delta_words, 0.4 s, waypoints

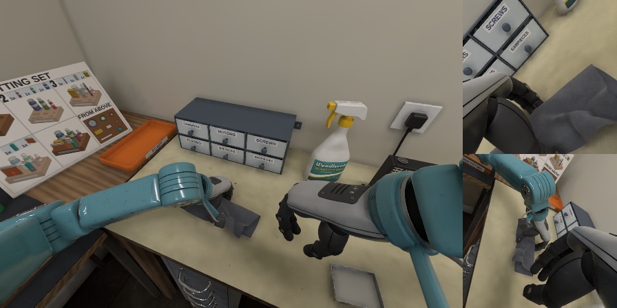R 101 280 130, 0 100 0, -60 0 80, 16, tips 15 31 124, 21 63 125, 4 63 125. L -32 463 308, -1 100 0, -46 -1 -89, 63, tips 15 -8 125, 21 -86 126, 4 -86 125. Base. Camera 479, 0 66 76, 100 0 0

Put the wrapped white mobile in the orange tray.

R right 0 open 1t501500500i501501500m500500500 L right 1 up 1 near 1 tipaway 0 close 17t501477497i500514498m500508498 B499500500
